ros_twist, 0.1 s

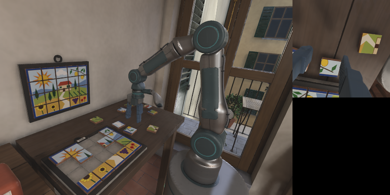R 406 -27 920, -12 2 -99, -99 2 12, 61. Base. Camera 27 609 1332, 44 -83 -35, -86 -50 10

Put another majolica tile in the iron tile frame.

twist: {linear: {x: 0.058, y: -0.227, z: -0.005}, angular: {x: 0.00, y: -0.02, z: 0.04}}
gripper: {position: 0.061}
cmd_vel: {linear: {x: 0.000, y: 0.000}, angular: {z: 0.00}}
